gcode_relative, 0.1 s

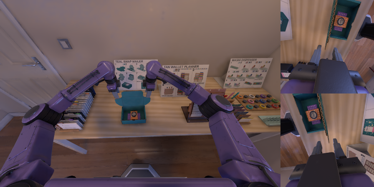R 579 -54 216, 0 8 -100, 100 5 0, 40. L 567 163 221, 1 -8 -100, -100 -6 0, 40. Base. Head 0 48. Camera 129 0 713, 67 0 -74, 0 -100 0

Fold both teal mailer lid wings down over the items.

T2 G91 G1 X0.0 Y0.0 Z0.0 A0.0 B0.0 C-0.2 S40.0
